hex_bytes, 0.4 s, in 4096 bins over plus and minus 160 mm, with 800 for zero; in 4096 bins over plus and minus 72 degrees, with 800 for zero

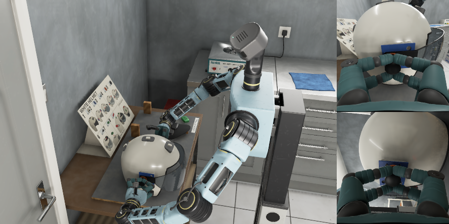R -40 1049 1440, -21 -1 -98, -8 100 1, 0, tips 19 -6 108, 19 6 108, -19 7 108, -19 -7 108. L -99 1050 1169, 22 1 98, 97 9 -22, 0, tips 19 6 108, 19 -7 108, -19 -7 108, -19 6 108. Base. Camera 1189, 0 52 85, 100 -1 0

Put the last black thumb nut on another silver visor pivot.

7FB7FB8437F77F47FAFFF800800800800800800800800800800800800805802845800800800FFF800800800800800800800800800800800800800800800
